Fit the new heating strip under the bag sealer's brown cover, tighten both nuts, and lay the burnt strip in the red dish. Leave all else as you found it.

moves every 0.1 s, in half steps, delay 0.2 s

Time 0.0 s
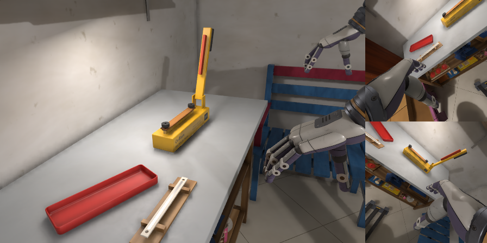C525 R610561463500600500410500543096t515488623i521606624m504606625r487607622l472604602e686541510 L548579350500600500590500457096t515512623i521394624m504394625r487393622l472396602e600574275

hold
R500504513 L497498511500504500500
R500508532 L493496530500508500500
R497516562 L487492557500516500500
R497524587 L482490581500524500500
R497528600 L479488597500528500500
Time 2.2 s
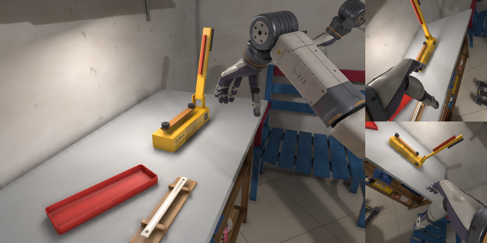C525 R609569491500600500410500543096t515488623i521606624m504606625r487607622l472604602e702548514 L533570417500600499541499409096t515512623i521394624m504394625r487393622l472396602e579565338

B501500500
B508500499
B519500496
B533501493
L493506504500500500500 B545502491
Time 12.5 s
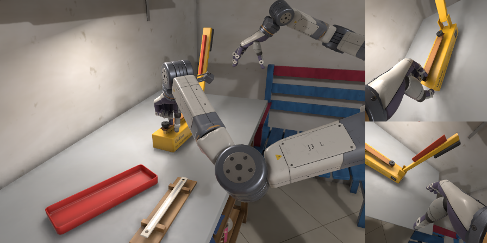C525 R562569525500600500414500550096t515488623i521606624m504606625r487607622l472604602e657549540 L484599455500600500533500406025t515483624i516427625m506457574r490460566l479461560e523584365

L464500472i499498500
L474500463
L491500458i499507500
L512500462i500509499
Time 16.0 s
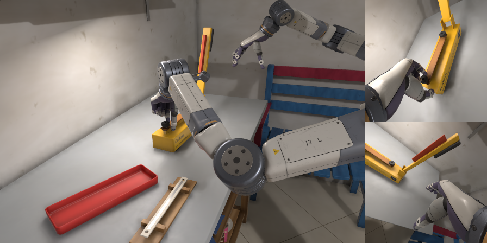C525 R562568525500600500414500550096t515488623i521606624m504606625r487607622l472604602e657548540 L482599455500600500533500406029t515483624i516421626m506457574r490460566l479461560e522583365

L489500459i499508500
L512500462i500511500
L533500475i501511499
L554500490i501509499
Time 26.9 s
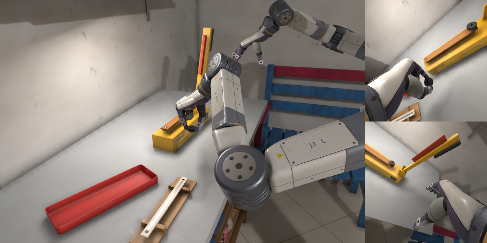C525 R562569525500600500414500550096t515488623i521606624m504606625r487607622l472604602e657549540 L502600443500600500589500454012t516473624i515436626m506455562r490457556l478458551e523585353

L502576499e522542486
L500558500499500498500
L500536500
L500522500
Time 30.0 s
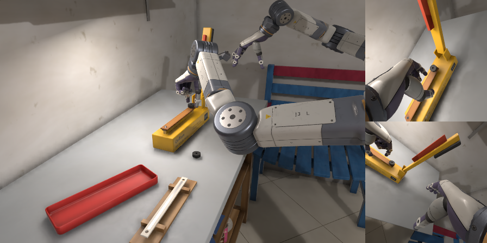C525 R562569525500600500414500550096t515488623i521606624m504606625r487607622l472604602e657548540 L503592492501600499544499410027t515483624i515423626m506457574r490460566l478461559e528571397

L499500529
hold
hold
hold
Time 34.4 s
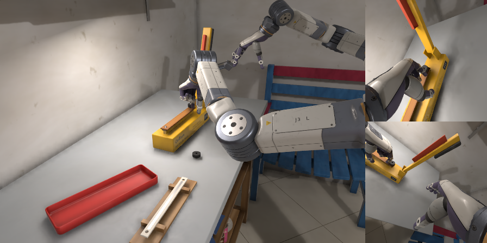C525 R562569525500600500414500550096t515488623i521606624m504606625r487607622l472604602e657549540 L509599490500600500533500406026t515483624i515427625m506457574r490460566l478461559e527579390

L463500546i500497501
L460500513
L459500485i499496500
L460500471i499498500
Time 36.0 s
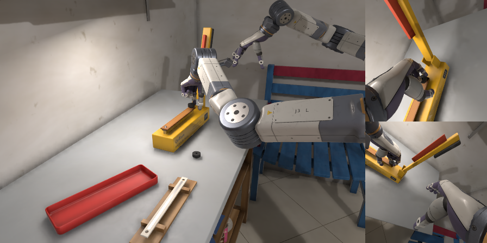C525 R562569525500600500414500550096t515488623i521606624m504606625r487607622l472604602e657548540 L506599499500600500532499405026t515482624i516425626m506457574r490460566l478461559e530574399

L472502464i498503499
L490502461i499507499
L512500462i500508499
L531498472i501508499
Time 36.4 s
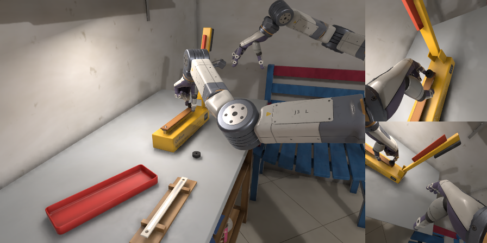C525 R561569525500600500414500550096t515488623i521606624m504606625r487607622l472604602e657548540 L501599493500600500533500406030t515483624i514418625m506457574r490460566l478461559e528575394

L554500488i501508499
L563500506i502506500
L532500539i501501500
L489500561i500498501
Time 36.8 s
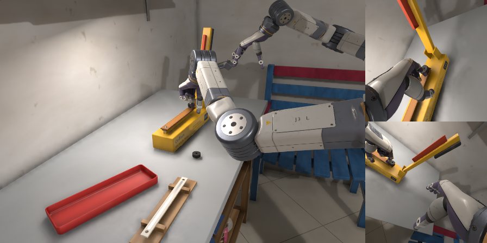C525 R562569525500600500414500550096t515488623i521606624m504606625r487607622l472604602e657548540 L509599490500600500533500406026t515483624i515427624m506457574r490460566l478461559e527579391

L461500547i500497501
L460500513i500497501
L459500485i499496500
L460500471i499498500
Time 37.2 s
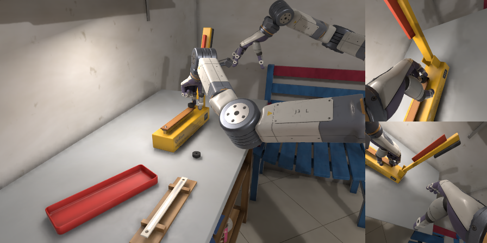C525 R562569525500600500414500550096t515488623i521606624m504606625r487607622l472604602e657548540 L506599499500600499532499405026t515482624i516425626m506457574r490460566l478461559e530575399

L472502464i498503500e484502468
L486502462i499507500
L488500477i500508499
L484498503i501509499
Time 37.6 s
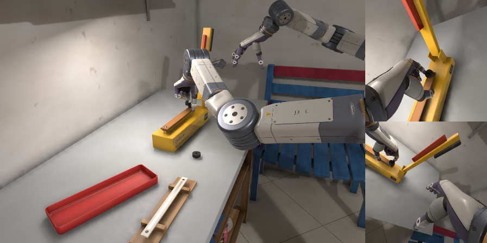C525 R561569525500600500414500550096t515488623i521606624m504606625r487607622l472604602e657548540 L501599493500600500533500406030t515483624i514418626m506457574r490460566l478461559e528575394

L487498531i501503500
L499500548i500499500
L515500546
L524500531
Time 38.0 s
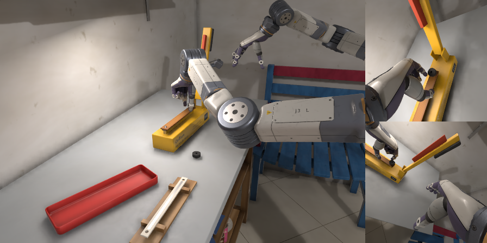C525 R562569525500600500414500550096t515488623i521606624m504606625r487607622l472604602e657548540 L499599497500600500533500406026t515483624i515425625m506457574r490460566l478461559e530572399

L518500516
L507500506
hold
hold
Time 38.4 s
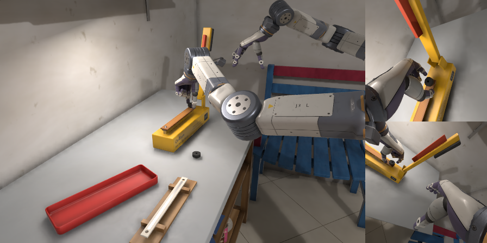C525 R562569525500600500414500550096t515488623i521606624m504606625r487607622l472604602e657548540 L502599502500600500533500406027t515483624i515424625m506457574r490460566l478461559e532571403

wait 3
L526500494
L542500487
L522502480
L485500476
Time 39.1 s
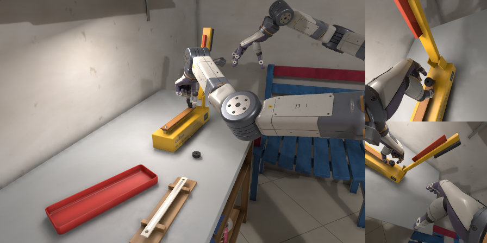C525 R562569525500600500414500550096t515488623i521606624m504606625r487607622l472604602e657548540 L505599501500600500533500406027t515483624i515424625m506457574r490460566l478461559e531574401

L466500475
L463500474i500502500
L473502466
L490500461i500509500
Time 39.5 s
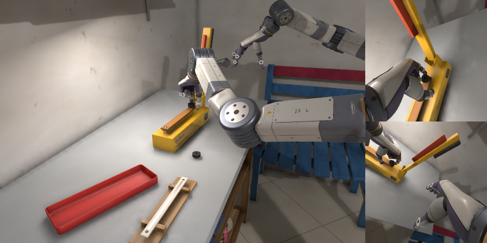C525 R562569525500600500414500550096t515488623i521606624m504606625r487607622l472604602e657548540 L503599497500600500533500405030t515483624i515417625m506457574r490460566l478461559e529574397

L512500462i500510500
L532500473i501510500e489512470
L554500490i501507500
L560500507i501503500
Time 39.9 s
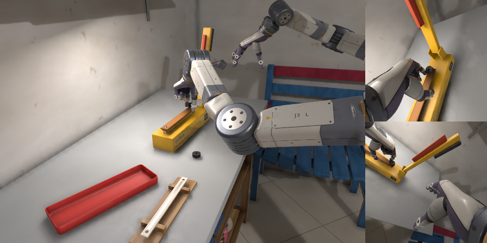C525 R561569525500600500414500550096t515488623i521606624m504606625r487607622l472604602e657548540 L502599490500600500533500406027t515483624i514425625m506457574r490460566l478461559e527577391

L527500538i500498500
L487500562i500496500
L463500546i500496500
L460500513
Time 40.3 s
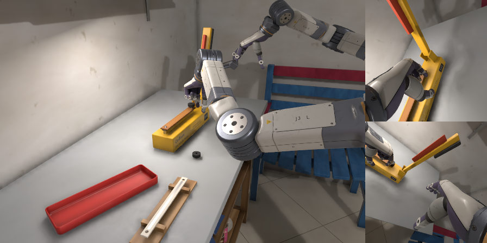C525 R562568525500600500414500550096t515488623i521606624m504606625r487607622l472604602e657548540 L510599494500600500533500406025t515483624i515427625m506457574r490460566l478461559e529576396

L460500487i499495500
L460500473i498497500
L472502464
L485500461i499507500
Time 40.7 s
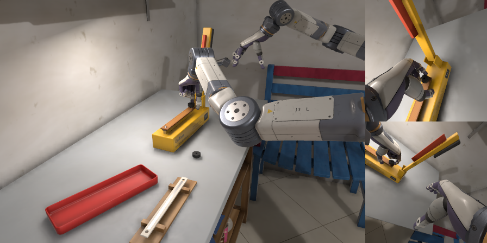C525 R562569525500600500414500550096t515488623i521606624m504606625r487607622l472604602e657548540 L504599498500600500532500405030t515482624i516418626m506457574r490460566l478461559e529574398

L488500477i500508500
L484498503i500509500
L487500531i500503500
L498500546i501500500
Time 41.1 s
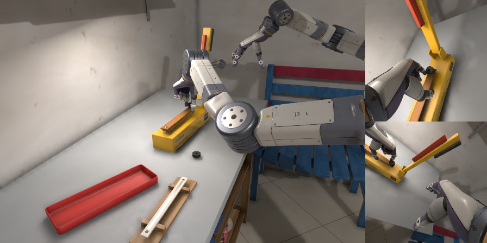C525 R562568525500600500414500550096t515488623i521606624m504606625r487607622l472604602e657548540 L500599492500600500533500406027t515483624i514423626m506457574r490460566l478461559e528574395

L515500546
L523500534
L519500518
hold
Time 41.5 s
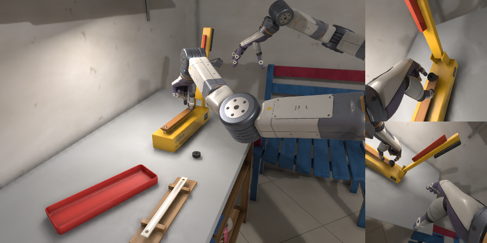C525 R562569525500600500414500550096t515488623i521606624m504606625r487607622l472604602e657548540 L500599500500600499533499406027t515483624i515424626m506457574r490460566l478461559e531571402

hold
hold
hold
hold
hold
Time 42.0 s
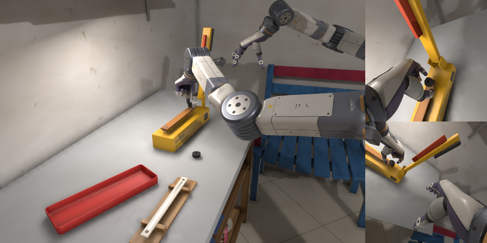C525 R562569525500600500414500550096t515488623i521606624m504606625r487607622l472604602e657548540 L502599502500600500533500406027t515483624i515424626m506457574r490460566l478461559e532572403

L525500492
L541500485
L522500480
L486500478
L466500477
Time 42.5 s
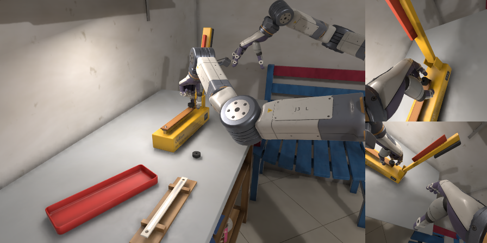C525 R562569525500600500414500550096t515488623i521606624m504606625r487607622l472604602e657548540 L507599499499600500533500406027t515483624i515424626m506457574r490460566l478461559e531574400

L463502474i499501500e486494478
L472502464i498505499
L484500461i499508499
L489500479i500510499
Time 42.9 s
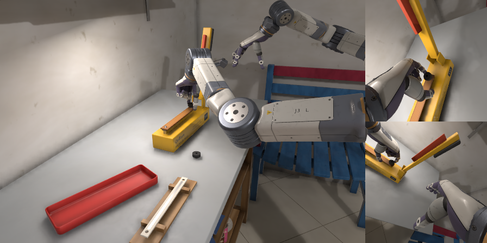C525 R562569525500600500414500550096t515488623i521606624m504606625r487607622l472604602e657549540 L501599495500600500533500406030t515483624i515417626m506457574r490460566l478461559e528574396

L484498504i501509500
L488500533i500502500
L499500548i500498500
L515500546i500497500
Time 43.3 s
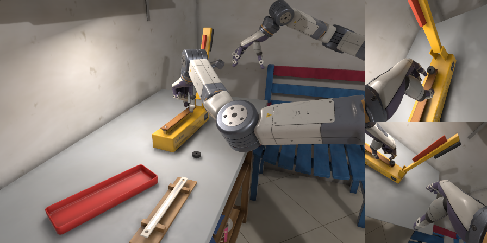C525 R562568525500600500414500550096t515488623i521606624m504606625r487607622l472604602e657548540 L499599494500600500533500406026t515483624i515427625m506457574r490460566l478461559e528573396

L522500532500504500500
L518500516500530500500
L508500508500560500500
L501500502500578500500e512458528
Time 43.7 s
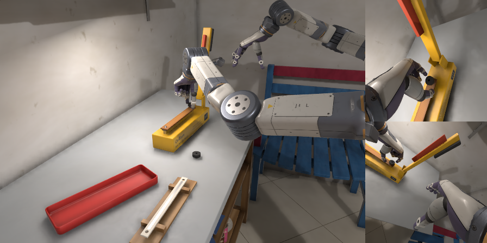C525 R562569525500600500414500550096t515488623i521606624m504606625r487607622l472604602e657549540 L502599501500600499526499403027t515483624i515424625m506457574r490460566l478461559e532571403

L500502500502576499500e514440538
L500498500503550501500
hold
L500498500500506500500
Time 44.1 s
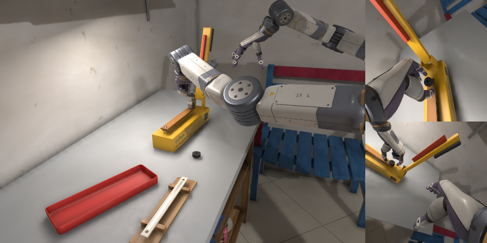C525 R562569525500600500414500550096t515488623i521606624m504606625r487607622l472604602e657548540 L502599502500600500480500402027t515482624i515424625m506457574r490460566l478461559e534562409

hold
L500500500500500500500
Lt500495500i500504500
L500504500
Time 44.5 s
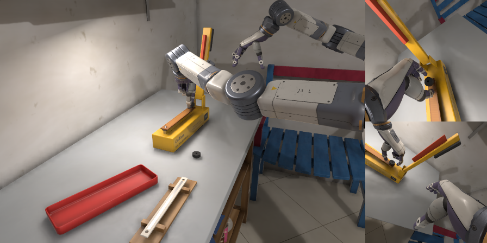C525 R562569525500600500414500550096t515488623i521606624m504606625r487607622l472604602e657548540 L502599502500600500478500402027t515482624i515424625m506457574r490460566l478461559e535561410

L498504501t500495500i500504500
Lt500496500i500504500
L501500502t500496500i500504500
Lt500496500i500504500
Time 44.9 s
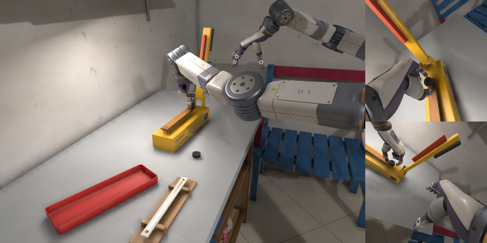C525 R562569525500600500414500550096t515488623i521606624m504606625r487607622l472604602e657548540 L502599502500600500478500402019t515477624i515428625m506457574r490460566l478461559e535562410

Lt500496500i500504500
Lt500496500i500504500
L498500501500482500500t500495500i500504500e484504478
L500500500500452500500t500501500i500504500
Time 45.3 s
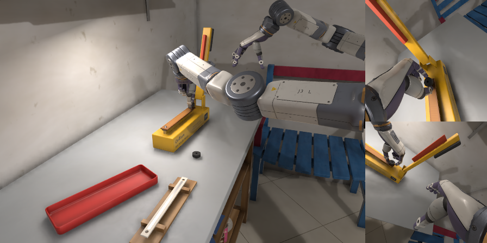C525 R562569525500600500414500550096t515488623i521606624m504606625r487607622l472604602e657548540 L502599502500600500478500402013t515474625i515433625m506457574r490460566l478461559e535562410

L499502498500428500500i500504500
L502502499500418500500t500495499i500503500e472508455
L500502500500416500500t501488498i501507498m500500498r500500498l501499499
L500500500500416500500t502483496i502513496m500500497r500500497l501500497
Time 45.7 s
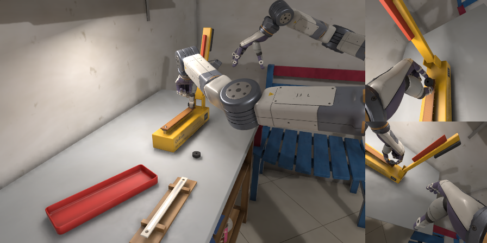C525 R562569525500600500414500550096t515488623i521606624m504606625r487607622l472604602e657549540 L502599502499600499519500402013t515474625i515435626m506457574r490460566l478461559e529564401

L500500500502414499500t503483495i502514495m500500497
L501500502502414499500i502515495m500500497r500500497l501500497
L501500502502414499500m500500497r500500497l501500497
L501500502500416500500t502484496i502514496m500500497e529464548
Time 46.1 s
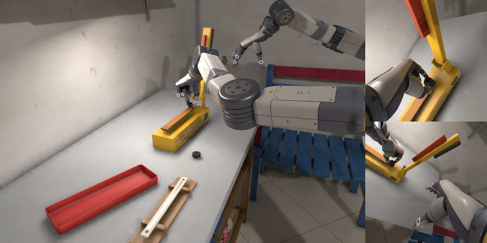C525 R562569525500600500414500550096t515488623i521606624m504606625r487607622l472604602e657549540 L502599502500600500569500427011t515472624i515436625m507457571r490460563l479461557e529562402

L501500502500432500500m500500497r500500497l500500498e527454543
L500498500500462500500
L498500501t504483496m500500497r500500497l500500498
hold
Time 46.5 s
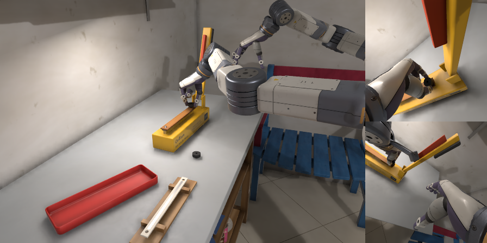C525 R562569525500600500414500550096t515488623i521606624m504606625r487607622l472604602e657549540 L502599502499600500593501464011t514472624i515436625m507457567r491460560l479461554e534556409

Lm500500497r500499498l500499498
L501500502
L501496502
L501494502m500499499r499499499l500499499e500484504
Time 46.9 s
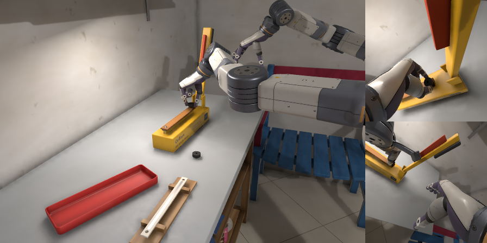C525 R562568525500600500414500550096t515488623i521606624m504606625r487607622l472604602e657549540 L502599501500600500594501465011t515472625i515436625m507456564r491459557l479460552e534556409

L499490503e500478500
L499488503e499478503
L500500500500500500500m500499499r500498499l500499500e501502502
Le501510502
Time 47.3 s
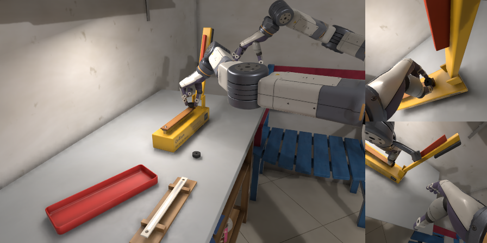C525 R562569525500600500414500550096t515488623i521606624m504606625r487607622l472604602e657549540 L502599502500600500594500465011t515472625i515436625m507456563r490459557l478459551e534554409

hold
hold
L501500502
hold
